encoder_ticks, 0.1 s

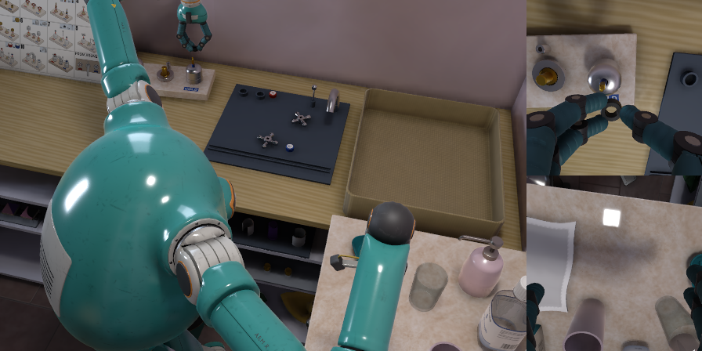R joints 10 94 42 127 -67 111 166, 303 -382 254, 0 1 -100, 50 87 1, 126, tips 0 -75 146, 12 74 147, -12 74 147. L joints 52 119 -55 80 -59 75 -57, 356 651 170, 0 -1 -100, 79 -62 1, 10, tips 0 14 145, 12 -14 147, -12 -13 146. Torso joints 425. Base. Camera -128 -790 1187, 31 61 -73, 90 -44 1
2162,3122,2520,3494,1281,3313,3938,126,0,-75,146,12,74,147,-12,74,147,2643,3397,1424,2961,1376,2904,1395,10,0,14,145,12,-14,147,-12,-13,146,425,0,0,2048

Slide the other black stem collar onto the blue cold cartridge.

2162,3123,2520,3494,1281,3313,3937,126,0,-75,146,12,74,147,-12,74,147,2626,3393,1391,2949,1392,2867,1363,0,0,6,142,12,-8,144,-12,-8,145,425,0,0,2048
